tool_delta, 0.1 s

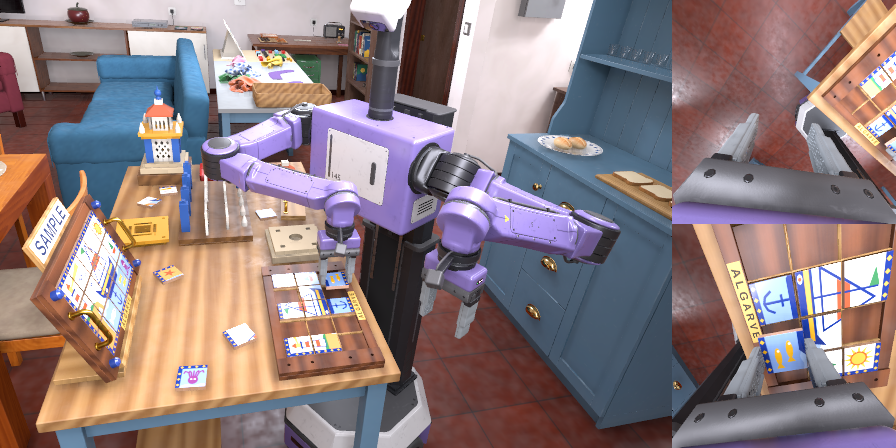R 43 671 968, 0 100 0, -98 0 -21, 55. L 229 541 670, 0 100 0, -69 0 73, 67. Base. Camera 733, 3 48 88, 100 -6 0

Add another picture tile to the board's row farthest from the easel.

R501499507500500498490 L500501500 B500500500
